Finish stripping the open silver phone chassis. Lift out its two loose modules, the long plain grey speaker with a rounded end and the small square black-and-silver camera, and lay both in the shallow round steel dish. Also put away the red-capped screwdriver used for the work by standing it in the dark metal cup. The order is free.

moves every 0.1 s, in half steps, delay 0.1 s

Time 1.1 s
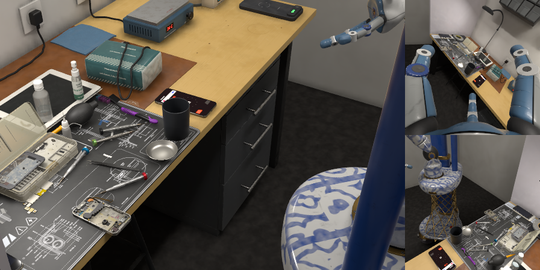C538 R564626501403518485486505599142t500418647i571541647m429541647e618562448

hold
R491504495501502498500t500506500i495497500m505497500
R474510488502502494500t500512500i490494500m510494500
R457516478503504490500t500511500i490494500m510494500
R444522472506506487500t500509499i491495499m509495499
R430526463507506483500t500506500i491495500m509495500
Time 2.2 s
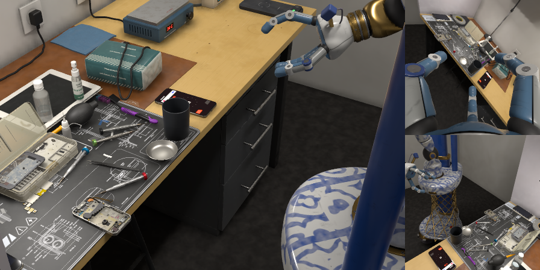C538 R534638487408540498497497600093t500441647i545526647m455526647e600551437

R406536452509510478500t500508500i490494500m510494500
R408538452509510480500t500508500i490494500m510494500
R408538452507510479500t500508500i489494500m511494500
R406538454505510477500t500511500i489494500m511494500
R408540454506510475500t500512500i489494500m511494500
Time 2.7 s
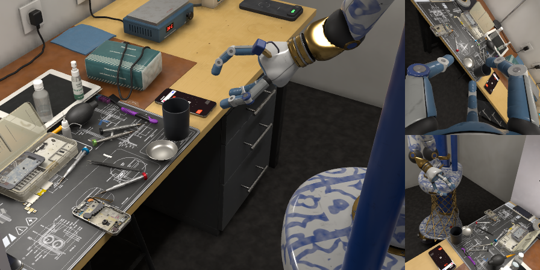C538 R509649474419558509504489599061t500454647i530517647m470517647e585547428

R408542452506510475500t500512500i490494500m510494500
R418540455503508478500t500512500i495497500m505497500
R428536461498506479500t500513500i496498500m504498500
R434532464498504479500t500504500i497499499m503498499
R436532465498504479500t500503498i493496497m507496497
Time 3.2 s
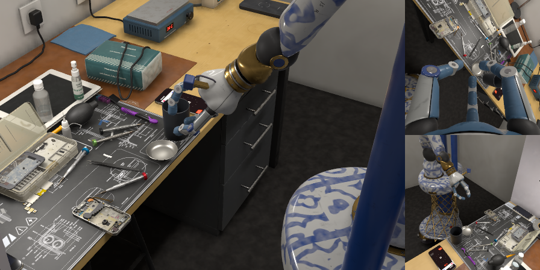C538 R488661463435574516508486599031t500474647i519511647m481511647e575549434

R436536465496504478500t500504500i500499500m500500499
R433536466496504478500t500503499i499499499m501499499
R426542462494504473500t500505499i496497498m504498498
R419550458492504466500t500501500i502501500m498501501e397544488
R414558460491504463500i501501501m499501501e397560516
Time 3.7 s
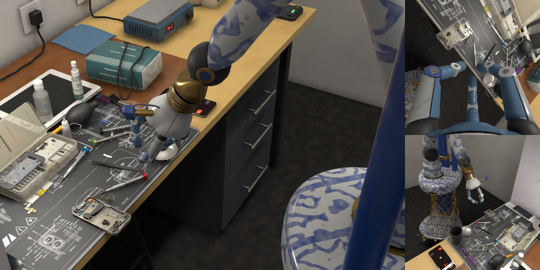C538 R470673453455588514507489599021t500478645i514508645m486508644e552554430

R416558461491504463500t500503499i497499499m503498499e402576538
R427554466488504465500t500505498i493497497m507496497e415584549
R439546473488504471500t500500501i503502501m497502501e429586547
R452538479489502476500e444580539
R466530483491502481500e457570529
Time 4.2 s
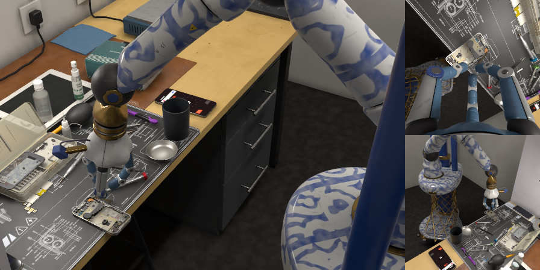C538 R451688444486599505509496600019t500480646i514509645m486508645e526575439

R478520489493502487500e473550519
R487512494495500494500e486530512
Re494512506
R498500499
hold
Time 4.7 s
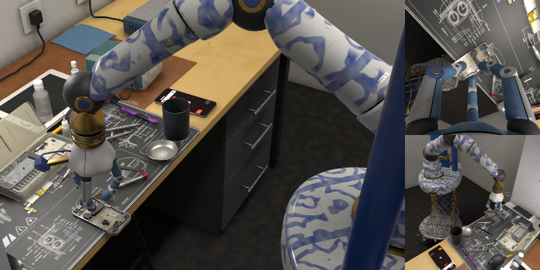C538 R446692442495600501509499600026t500479647i518511646m482511646e519587444

hold
R501510504500498500500
R501522509500496500500e497518516
R501528509500494500500e497524522
R501530509500494500500e495522517
R501528504e493518508
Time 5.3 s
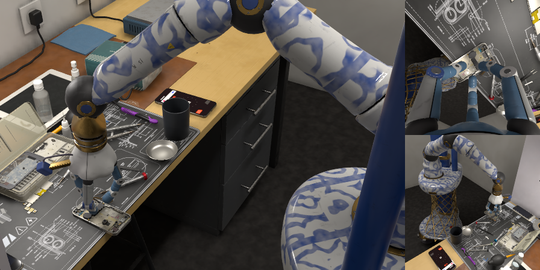C538 R446696444495600501506499600027t500479647i518511646m482511646e519590447

R499522502
R500514500
R500508500
hold
hold
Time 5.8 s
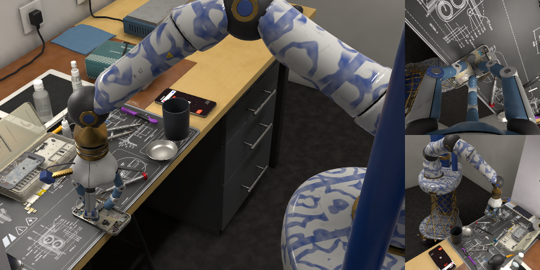C538 R446701444495600501505499600027t500479647i518511646m482511646e518593448

hold
R500500500t500505500i497498500m503498500
R500502500
Rt500505500i496498500m504498500
Rt500505500i496498500m504498500
Rt500505500i496498500m504498500
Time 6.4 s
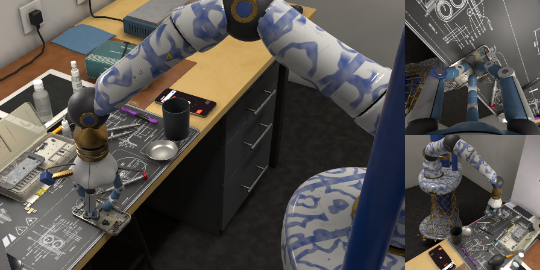C538 R446702444495600501505499600018t500484647i515509646m485509646e517594448

Rt500505500i496497500m504497500
Rt500505500i496497500m504497500
Rt500506500i501500500m504497500
Rt500506500m505498500
Rt500506499m505498500
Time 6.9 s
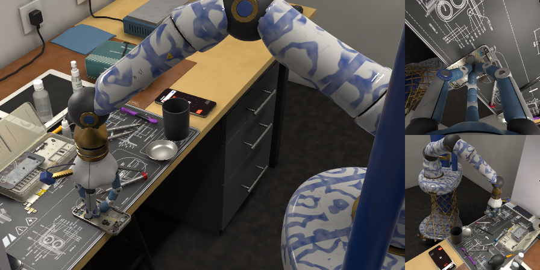C538 R446701444495600501505499600008t500490647i513508647m489506647e517593448

Rt500502499m505498500
R502494501t500504497i497498498m503499498
R502488501t500507496i492495496m507496495
R500482500t500508496i491495496m507496495
R500480500t500507497m507495495
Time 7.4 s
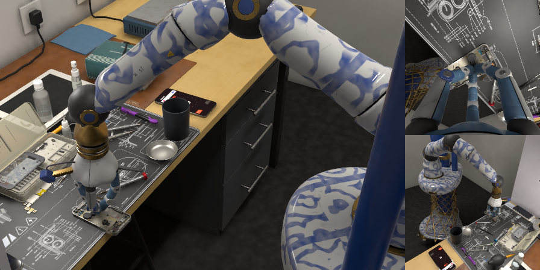C538 R447700444495600501505499600000t500495646i510506645m494505646e518593448

R503478499t500507497i495497498
R503478499
R500486500
hold
R500500500
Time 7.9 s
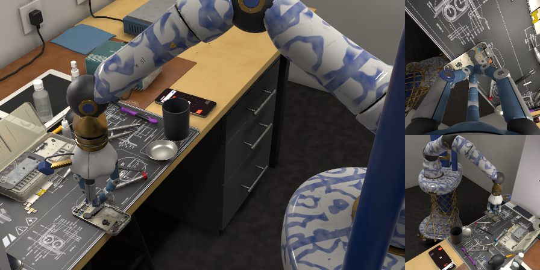C538 R447695444495600501505499600000t500495646i508505645m494505646e520590448

Rt500503498i500500499m503496498
Rt500502499i501500500m502497499
Rt500498499i502501500m499499499
R500502500500498500500t500489500i506503501m492503500
R499504502t500484500i508505502m488506500
R499506502502498501500i508504502
R499506502502496501500
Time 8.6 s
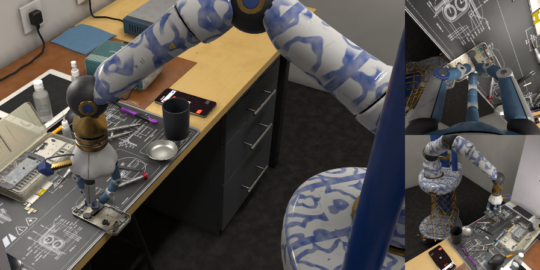C538 R447696444495600501504499600015t500485646i514508646m487508646e519590448

R500506500i502501500m498501500
R499506502
R500508500500498500500
R500508500
R502508501
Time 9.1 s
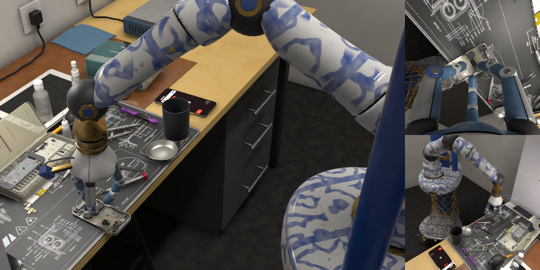C538 R446698444495600502501499600027t500478646i518510646m482511646e519591448

R502510501
R500512500
R500510500
R500508500
R500508500
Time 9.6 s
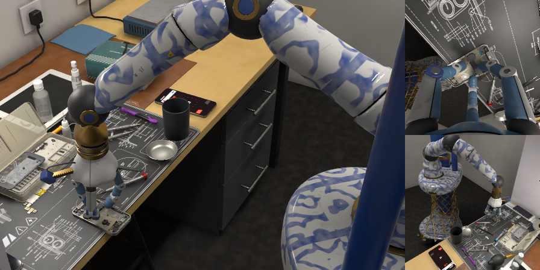C538 R447700444495600501501499600027t500478646i518510646m482511646e518593449

R500506500
Rm499500501
hold
R500502500
hold
Rt500502500i498499500m500500501
Rt500505500i496498500m503499501
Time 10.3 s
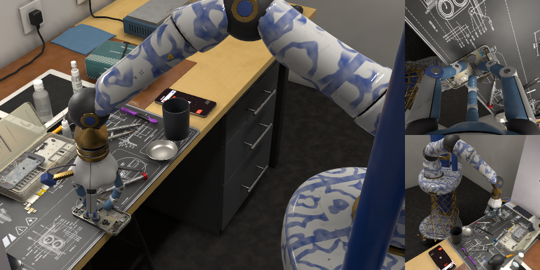C538 R446702444495600502501499600025t500478646i518510646m483509646e518594448

Ri496498500m503499501
Rt500505500i496498500m503498500
Rt500505500i496497500m504498500
R500502500t500505500i496497500m504498500
Rt500505500i500500499m504498500
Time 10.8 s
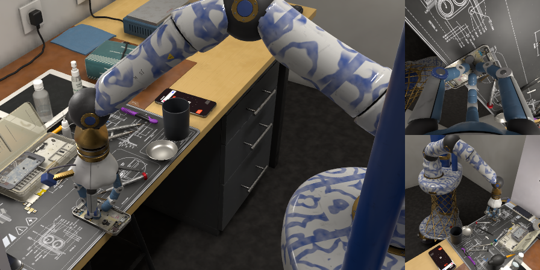C538 R447702444495600501501499600013t500486647i513508647m488507646e518594449

Rt500505500i500500499m504498500
Rt500505500m505498500
Rt500506500i499500500m505498500
Rt500506500i499500500m505498500
Rt500502499i498499499m502499499
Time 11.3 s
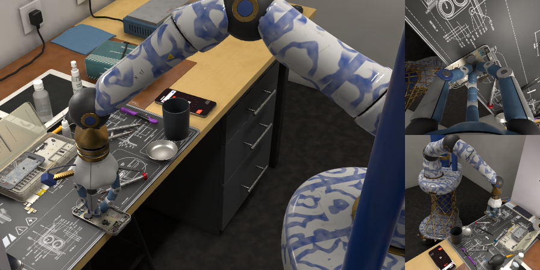C538 R447702444495600501501499600007t500492648i515509647m492504647e518594449

Rt500504497i493495496m506497496
Rt500506496i491494496m507496495
Rm507496496
hold
hold
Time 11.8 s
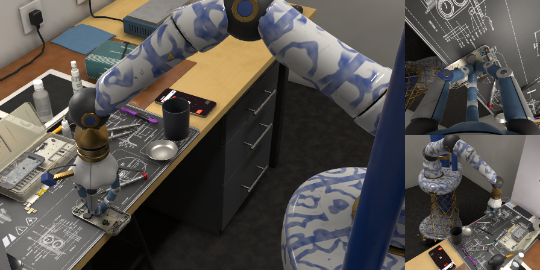C538 R446702444494600501501499600005t500493647i514508647m493503646e518594449

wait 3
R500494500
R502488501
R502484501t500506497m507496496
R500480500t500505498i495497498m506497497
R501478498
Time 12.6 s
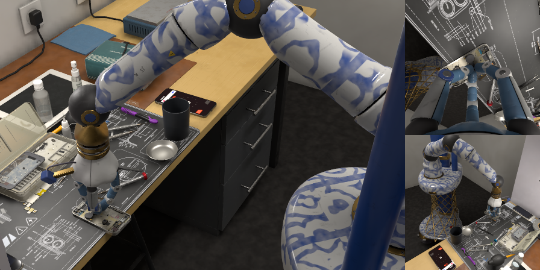C538 R447700444495600501501499600003t500494646i512506646m493503646e518593449

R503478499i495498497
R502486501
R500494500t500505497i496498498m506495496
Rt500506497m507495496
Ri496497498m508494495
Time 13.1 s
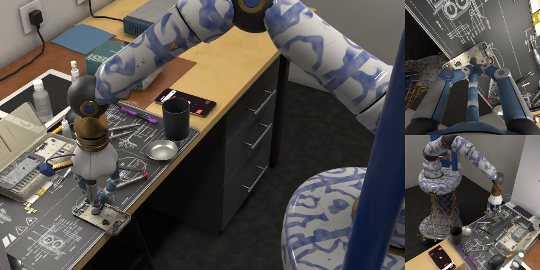C538 R447696444495600501501499600000t500494646i509505645m494505646e520590449

Ri496498498
Rt500494502i505503503m498500501
Rt500468508i525515508m479510507
Rt500444506i546527507m452527506
Rt500440499i548528501m445531500
Rt500465495i534519496m457525494
Rt500480494i522513493m475514493
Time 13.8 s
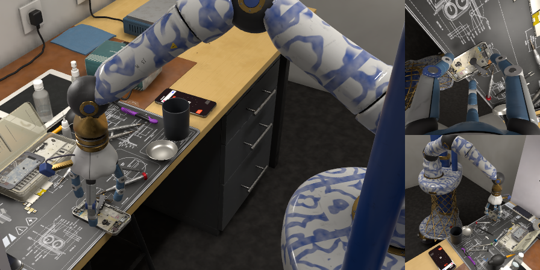C538 R447696444495600501501499600096t500441654i549528653m454527654e520590449

Rt500490496
Rt500492497
Rt500497499
Rt500498500
Rt500504500i498498500m502499499
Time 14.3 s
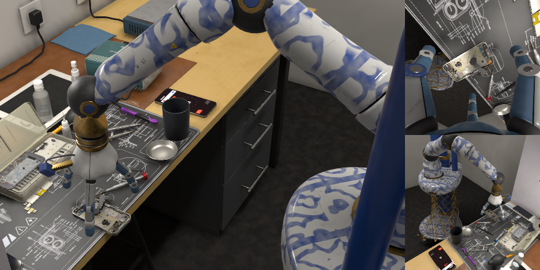C538 R447696444495600501501499600142t500419647i570541647m429541647e520590449

Rt500512499i492495500m507496499
R500500500500502500500t500511499i489494500m510495499
R500500500498506499500t500509500i490494500m510494500
R500500500498508499500t500506500i490494500m510494500
R499502502498510499500t500505500i490494500m511494500
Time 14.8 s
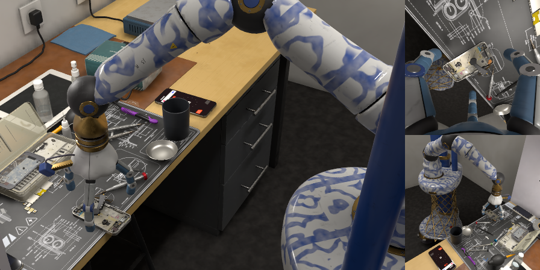C538 R447696444495600501503499600122t500431646i559534647m440535647e520590449

R497502501498512499500t500505500i490494500m510494500
R498502499498514499500t500506500i490494500m510494500
R500502500496514499500t500507500i490494500m511494500e500508508
R499502502496514499500t500508500i490494498m510494499
R499502502496516499500t500509500i490494494m510494494
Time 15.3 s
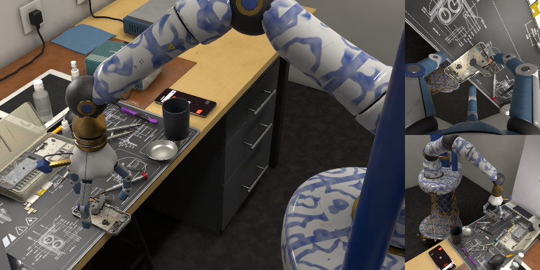C538 R446696444496600499515501599091t500441647i544525647m456526647e519592449

R499502502498516499500t500509500i490494490m510494490
R499502502498516499500t500509500i489494488m511494488e500510508
R498502499496516499500t500510495i490494492m510494492
R497502501496516499500t500512491i490495496m510494496
R498500499499514497500t500512488i491495499m509495499e498508506
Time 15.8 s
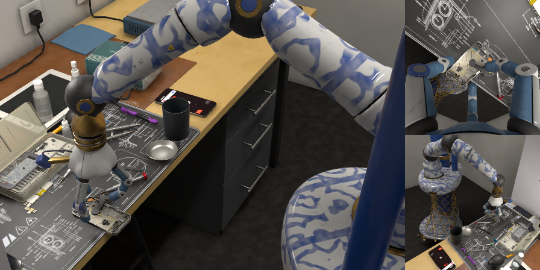C538 R446697445496600497530504595055t500456645i527515634m473516634e519594451

R500502500499512497500t500512491i495497500m505497500
R499502502498510499500t500509495i495497500m505497500
R500500500498508499500t500507498
R500500500498506499500t500505499
R500500500500504500500t500505500
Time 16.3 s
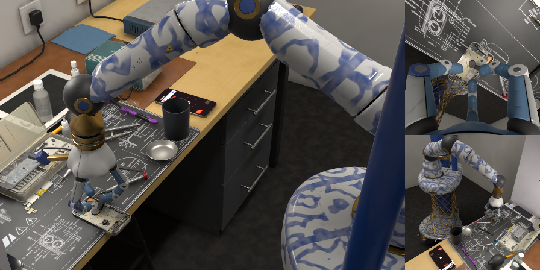C538 R446697445497600496540505591029t500473633i517510633m482510633e519595452

Rt500506500
Rt500504498i495497497m505497497
Rt500501500i500500499m500500499
Rt500501500i501501500m499501500
R500502500t500501501
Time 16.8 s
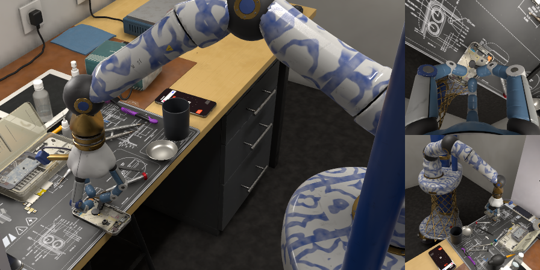C538 R446697445497600496542505591019t500480632i514508631m486508631e519595452

R500510500
R500518500
R501526498500498500500
R503528499
R502524501
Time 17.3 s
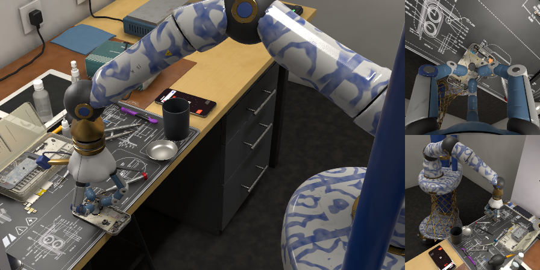C538 R446701445498600496541505591022t500481632i516510632m484510632e518597452

R500520500
R500514500
R500508500
hold
hold
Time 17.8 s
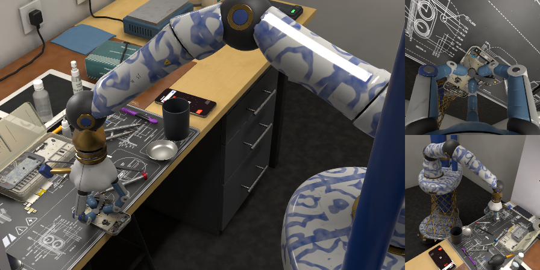C538 R446706444497600496541505591022t500481632i516510632m484509632e517600452

hold
Rt500505500i497498501m503498501
hold
Rt500505500i496498501m504498501
Rt500499500i500500501m504498500
Ri501500500m504498500
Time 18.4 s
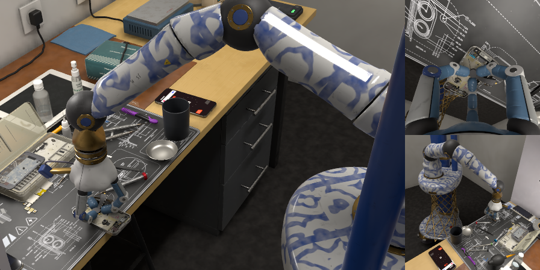C538 R446706445497600496541505591014t500486633i513508633m487507632e517600452

Rm502499500
Rt500503499i497498499m501500499
Rt500505498i495497498m502499499
Rm503498498
hold
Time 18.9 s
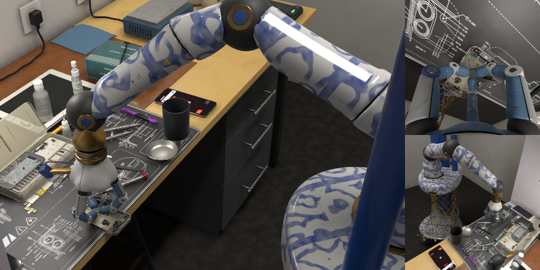C538 R446706444497600496541505591012t500486632i513508632m489506632e517600452

hold
hold
Rm503499498
hold
hold
R502496501
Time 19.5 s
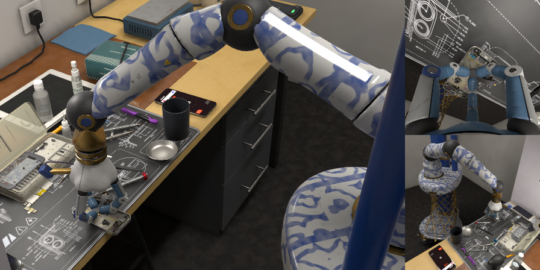C538 R446706444497600496541505591011t500486632i513508632m490506631e517600452

R502488501
R501482503
R501482503
R500482500
R500480500
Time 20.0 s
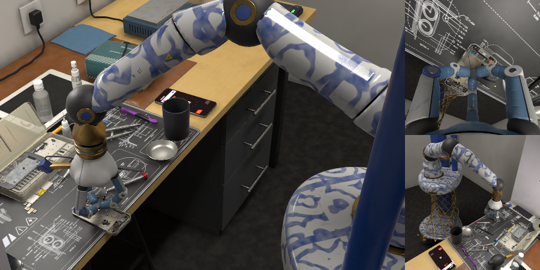C538 R446702445497600496541505591011t500486632i513508632m490506631e518598452

hold
hold
Rt500502499i495498497
hold
R502496501
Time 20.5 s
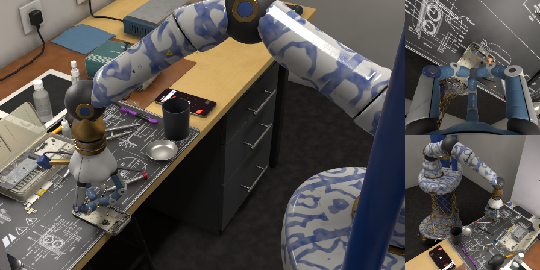C538 R446700445497600496541505591011t500486632i512508632m489506631e518597452

R506484506
R510470516
R518462529497500501500e525474514
R527462540496500501500e535476528
R539472554492502500500e544490547
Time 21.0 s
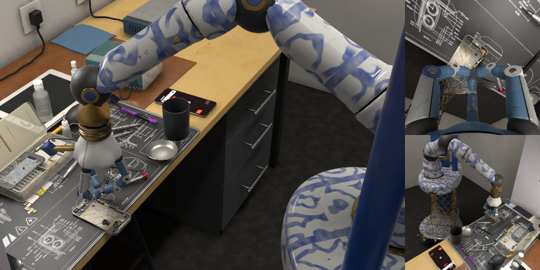C538 R449694449497600495541506591011t500486632i512508632m489506631e522593454

R545482569490502499500e550496554
R551492577490502499500e548502553
R556500583490502499500
R557504585488502498500m504500498e557520558
R557506585488502498500e559530560
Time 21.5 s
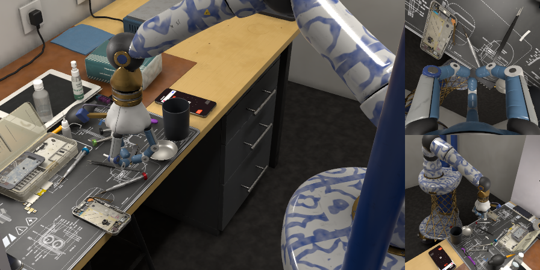C538 R463691469497599486543514589011t500486632i512508632m489506631e535591468

R551514577489502501500e550530549
R542524566489502501500
R532536546490502499500
R520542531490502499500
R511540518492502500500
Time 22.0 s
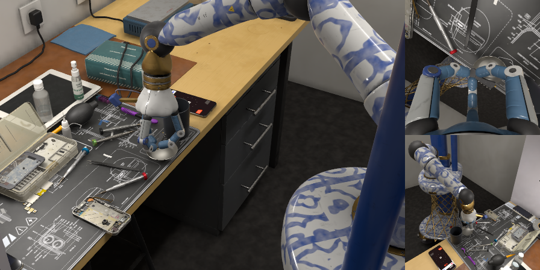C538 R474696485497597476544523587011t500487632i512508632m490506631e547600480

R505534510
R503522505498502499500
R502512501
R500506500
R500502500
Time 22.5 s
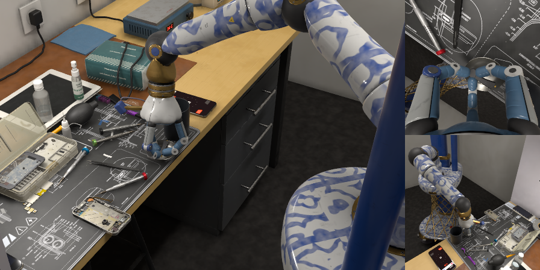C538 R476704487497596472546526585011t500487632i512508632m490506631e547607483

Rt500501500m503500499
hold
Ri497498498m502500499
R500500500t500500499i499499499m501500499
Ri501500500m500500499
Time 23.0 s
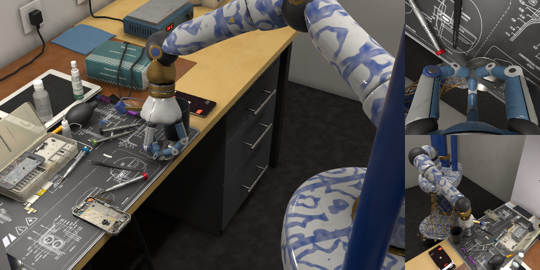C538 R475704487497596472546526585011t500486632i512508632m489506632e547607483

Rt500499500i502501500m499501500
Rt500498500m498501500
Rt500497500i502502500m498501500
Rm498501500
Ri503502501
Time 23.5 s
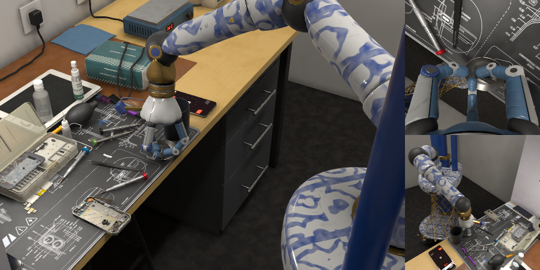C538 R475704487497596472546526585015t500484632i513509631m487507631e547607483

Rm499501500
R500496500
R500494500i503501501m499502500
R500490500m500501500
R500484500500498500500i500499501m499501501
